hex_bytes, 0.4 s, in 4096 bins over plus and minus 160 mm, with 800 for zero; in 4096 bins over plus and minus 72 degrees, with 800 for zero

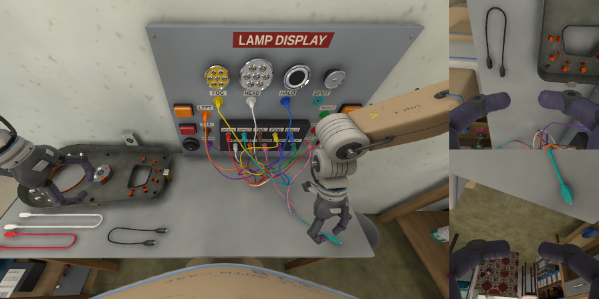R 287 511 110, 20 87 -46, 92 -1 38, 26, tips 0 -22 130, 0 21 131. L -348 402 203, 29 96 4, -13 0 99, 26, tips 0 22 130, 0 -21 131. Base. Head 0 50. Camera 1472, 0 77 64, 100 0 0

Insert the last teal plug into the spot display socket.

854A90A6967770D5AACA2800800800800800800805802801800800800CA6800800800800800800800800800800800
